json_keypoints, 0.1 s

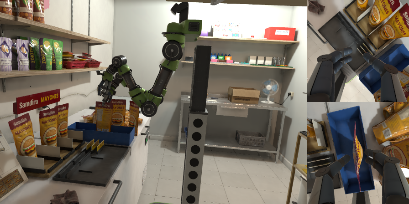R 598 -110 1117, 37 -4 -93, -11 -99 0, 35, tips 0 -27 146, 12 25 147, -12 26 147. L 512 243 1251, 26 26 -93, 71 -71 0, 26, tips 0 22 145, 12 -21 146, -12 -21 147. Base. Camera 11 1708 1477, 11 -98 -17, -99 -12 6
{"right": {"points": [553.7, -105.1, 1228.3, 601.1, -82.6, 1116.9, 595.1, -137.4, 1116.9], "thumb": [0.0, -27.0, 145.5], "index": [11.5, 24.6, 147.0], "middle": [-11.5, 25.7, 146.9]}, "left": {"points": [480.0, 211.0, 1362.8, 527.9, 226.4, 1251.4, 495.2, 258.9, 1251.4], "thumb": [0.0, 21.9, 145.3], "index": [11.5, -21.3, 146.2], "middle": [-11.5, -21.4, 146.7]}, "base": [0.0, 0.0, 0.000]}

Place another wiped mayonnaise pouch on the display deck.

{"right": {"points": [553.1, -106.4, 1197.4, 600.7, -87.6, 1086.3, 595.0, -135.1, 1086.1], "thumb": [0.0, -23.5, 145.0], "index": [11.5, 21.7, 146.5], "middle": [-11.5, 23.3, 146.9]}, "left": {"points": [480.3, 211.1, 1362.7, 528.0, 226.7, 1251.3, 495.6, 258.8, 1251.3], "thumb": [0.0, 21.9, 145.2], "index": [11.5, -22.2, 146.7], "middle": [-11.5, -21.6, 146.6]}}
